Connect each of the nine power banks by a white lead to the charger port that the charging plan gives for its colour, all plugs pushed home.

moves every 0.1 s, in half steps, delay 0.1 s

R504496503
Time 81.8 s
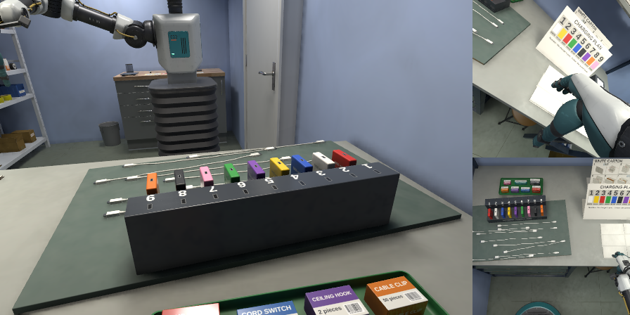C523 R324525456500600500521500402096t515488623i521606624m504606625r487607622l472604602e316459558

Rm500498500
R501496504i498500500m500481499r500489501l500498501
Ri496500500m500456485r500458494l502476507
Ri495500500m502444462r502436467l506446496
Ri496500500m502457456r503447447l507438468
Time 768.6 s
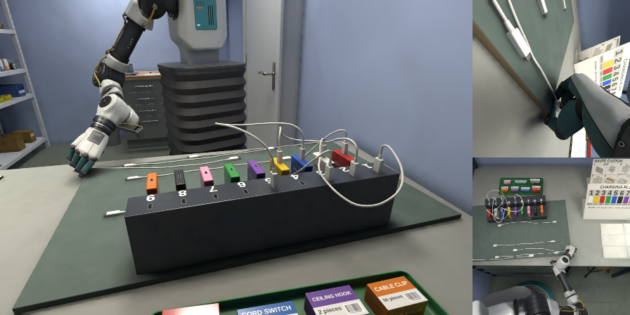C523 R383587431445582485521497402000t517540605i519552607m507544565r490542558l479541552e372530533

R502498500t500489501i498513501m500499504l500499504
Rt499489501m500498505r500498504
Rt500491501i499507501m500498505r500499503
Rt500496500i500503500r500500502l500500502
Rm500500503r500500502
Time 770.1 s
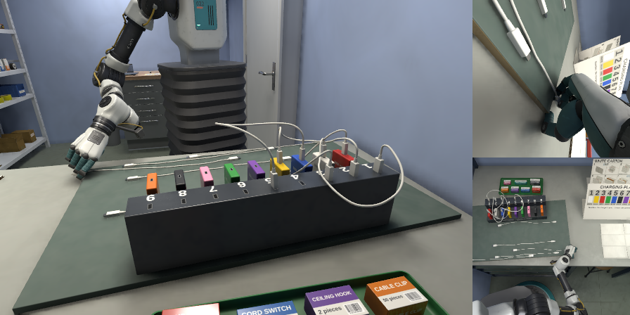C523 R383587431445582485521497402013t517528606i517567608m506544575r490540566l479539560e372530533

R493496497t501500501m500499500
R489496496i500498499
R485498495
R481496494
R477496494t500500499
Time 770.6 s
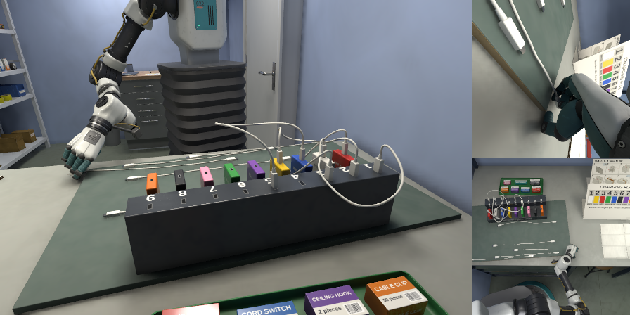C523 R380587430445582485521497402011t518528607i517566608m506543574r490540566l479539560e368527531

R477496494
R479486492
R483468495
R489454496m500501500
R494450497
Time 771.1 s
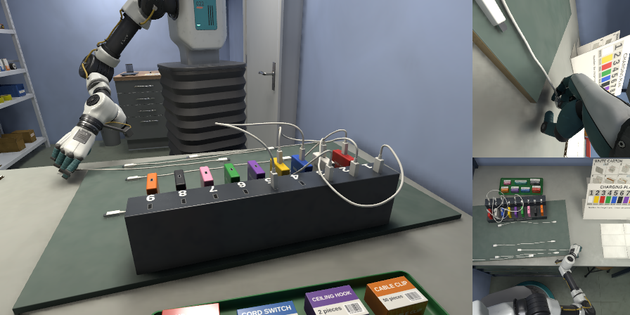C523 R374583429445582485521496402011t518528606i517566608m506543574r490540566l479539560e360518527

R498454498
R498464498m500500501
R500476500
hold
hold
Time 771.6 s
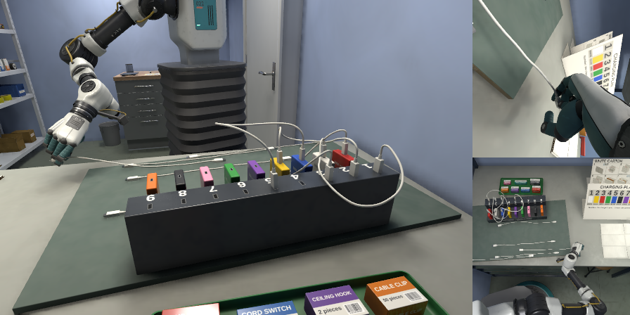C523 R373574429445582485521496402011t518528606i517566608m506544574r490540566l479539560e353507522

hold
R513502498500502500500m500500501
R523510498500506500500
R535518498500508502500
R541522499500510502500
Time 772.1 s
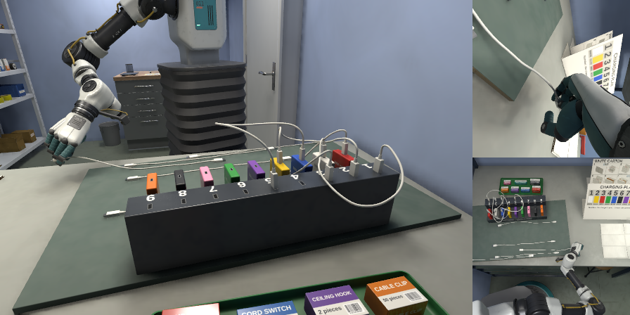C523 R375576429445582487518497402011t518528606i517566608m506543574r490540566l479539560e360518526

R542526506500508500500
R534528513500506500500
R518528522
R505524525i500500499
R499518518
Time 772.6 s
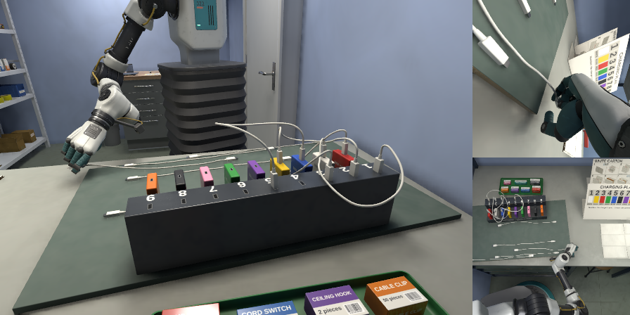C523 R383583432443582490513497401011t518528606i517566608m506543574r490540566l479539560e372530532

R498514510
R502508502
R502506500500502500500
Ri500499500
hold
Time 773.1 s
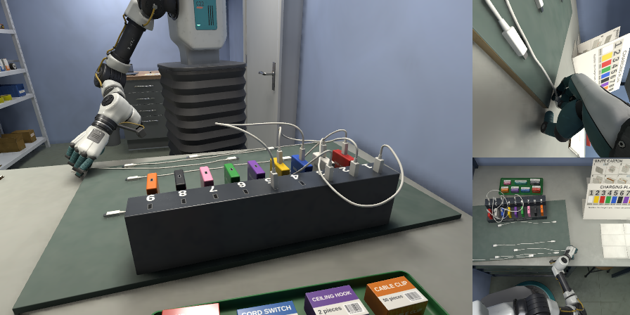C523 R382586434443582490513497401012t518528606i517566608m506543574r490540566l479539560e373531534

hold
hold
hold
Rt500501500i500498499m499500500
Rt500504499i501496498m500500498r500501498l500501498
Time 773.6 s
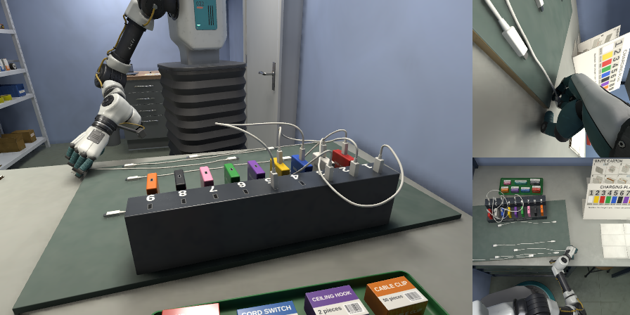C523 R382586433443582490512496401011t518528606i517566608m506543574r490540566l479539560e373531533

Rt500507498i501493497m500500497r500500497l501500497
Rt500507498i501492497m500500497r500500497l501500497
Rt500506498m500500497r500500497l501501497
Ri501495498m500500497r500500497l501500497
Rt500496502i499504502m500500503r500500502l500500502
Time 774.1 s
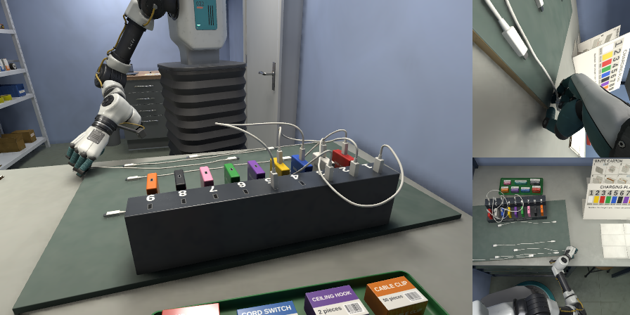C523 R382586433443582490512496401000t518537603i519558605m506543569r490540562l479540556e373531533

Ri499506503m500499505r500500502l500500503
Ri499507503
Rt500498501m500501504r500500502l500500502
Rm500502504r500500502
hold
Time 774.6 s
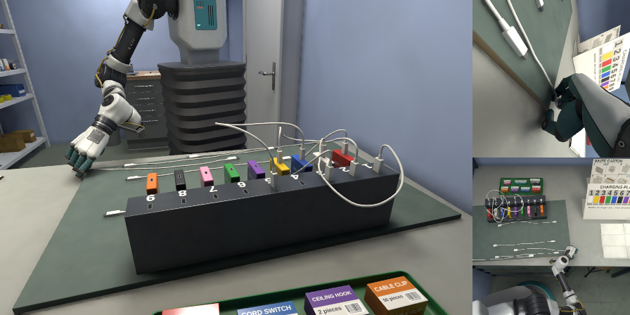C523 R382586433443582490512496401007t518532606i518565609m506543575r490540565l479539559e373531533

hold
Ri500498500
Rm500501500
Ri500497499m500501499
Rm500500499
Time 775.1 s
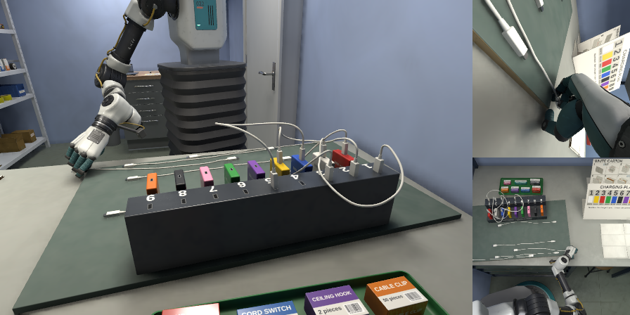C523 R382586433443582490512496401008t518531606i518564609m506544576r490540566l479539559e373531533

hold
Ri500498499m500500499
Rm499500499
Rt500504500i501494499
Rm500499500
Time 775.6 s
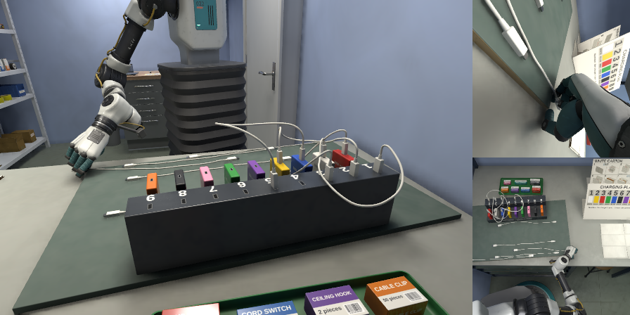C523 R382586433443582490512496401006t518532606i518562608m506544574r490540566l479539559e373531533

Ri501495500
Rt500502500i501495500
Ri500495500
Rt499502500i500495499
Rt500499500i500498499
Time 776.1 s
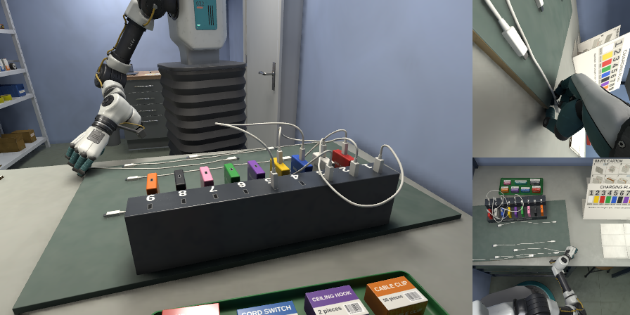C523 R382586433443582490512496401000t518536606i519554608m506543574r490540566l479539559e373531533

Rt500502499i501496498m500500498r500501498l500500498
Rt501503498i501496498m500500497r500500497
Rm500500497l501500497
Rm500500497r500500497
Rt500501500m500500497r500500497l501501498
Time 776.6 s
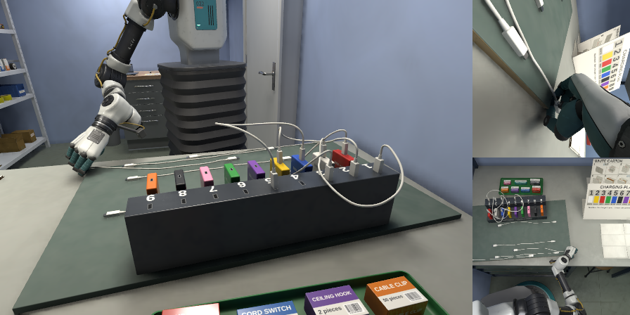C523 R382586433443582490512496401000t518538605i520551607m506543571r490540563l479539557e373531533

Ri500499500m500500497l500500498
Rm500501498r500501498l500501498
R500498498
R496498497t500502500
R491498494
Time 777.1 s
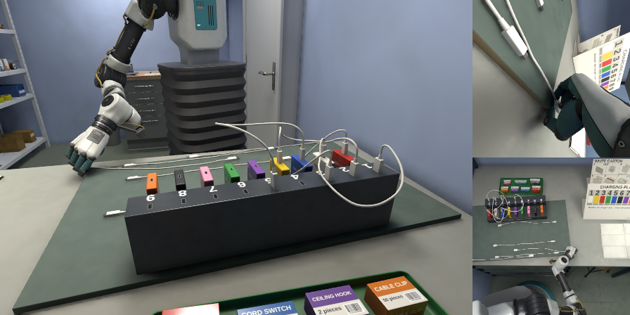C523 R382586433443582490512496401000t518538606i520551607m506544568r490541560l479540554e373531533

R485498493
R481498492i500498499l500500501
R477498492
R477498492
R479496490
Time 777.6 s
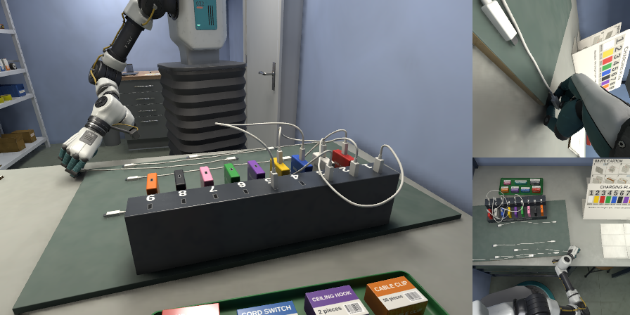C523 R376587431444582490512496401000t518538606i519550607m507544568r490541560l479540555e369527531

R483496493
R489496494
R494498497t500502499
hold
hold
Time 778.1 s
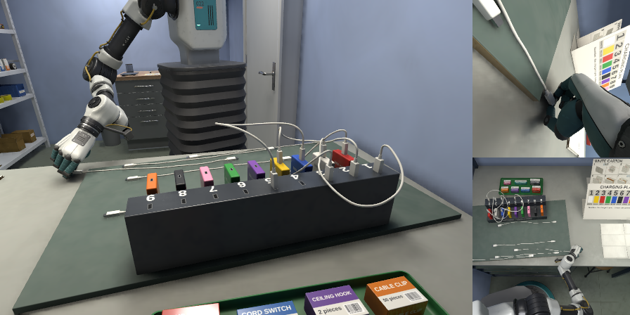C523 R373587430443582490512496401000t518539606i519551607m507544568r490541560l479540555e366525529

Rl500500499
hold
Ri500497499m500500499
R496498497
R489496496t500503499r499501499
R481496494m500500499l500500499
R477492492t500504498r500501499
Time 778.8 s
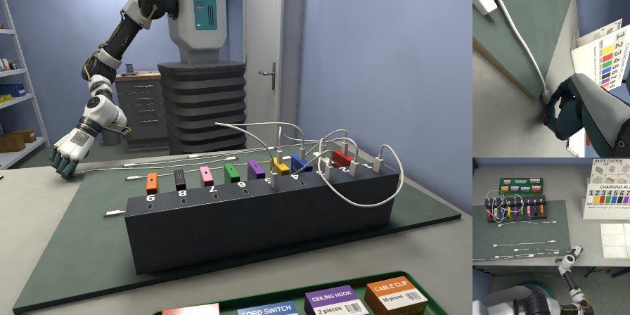C523 R372586430444582490513496401000t518539606i519550607m507544567r490542559l478540554e364523528

R481476490i501497498m500500499r500501499l500501499
R490456488m500500499r500500499l501501499
R500448488m500500499r500500499
R502450490r500500499
R503460493t501502499i500499499
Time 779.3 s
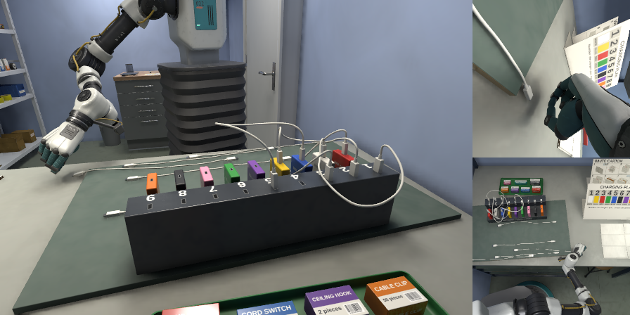C523 R368579427444582490513496401000t517539606i520550607m507544565r490542558l479541553e356512523

R503470494m500500501r500500501l500499501
Rm500500502r500499502
Rt500502499i500498499l500499502
Ri500499499m500500502
Rr500500501
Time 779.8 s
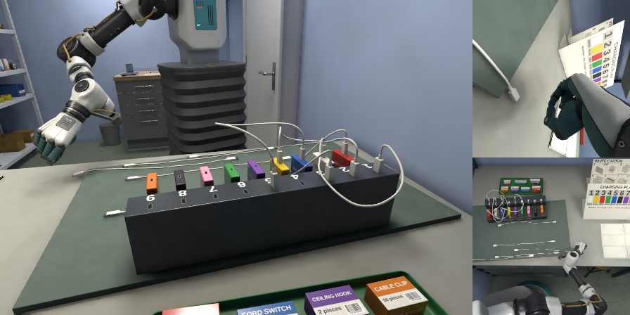C523 R368574426443582490512496401000t518539606i520551607m507544568r490541560l478540554e353508520

hold
R504496501504498501500t500501500i500500499m500500501r500500501
R504496503513496505500t500497500i499505500m500500502r500500502l500500502
R505498505523492506500t500492501i499511501r500500503l501499504
R509500508531488506500t500491502i498512501m500500502r500501503
R512498510538484505500t500493501m500500502r500500502
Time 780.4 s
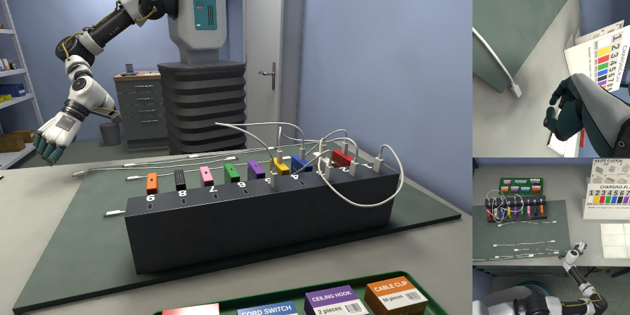C523 R369574428441581499518511402004t517533607i518560608m507544570r490542563l479539558e353506517

R516496513540480505500t500497500i499503500m500500505r500500502l500500502
R521496518542476504500
R523496521540474501500m499500502r500499501
R525494521539472499500m499500501r500499501
R529490522537470497500
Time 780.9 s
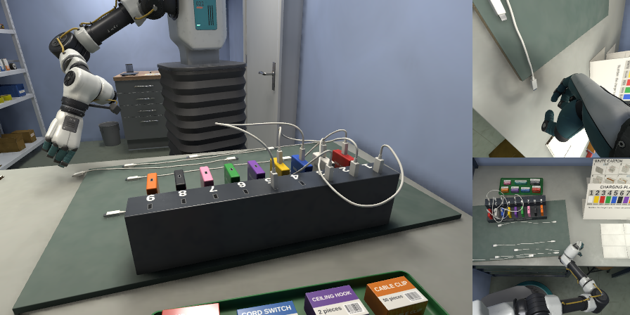C523 R373574433438577513536543417009t517530607i518564608m506544574r490541565l479539560e353503511

R530488524537468497500
R530488524536468494500
R530486524534466494500
R530484526534464492500
R530484524530466491500
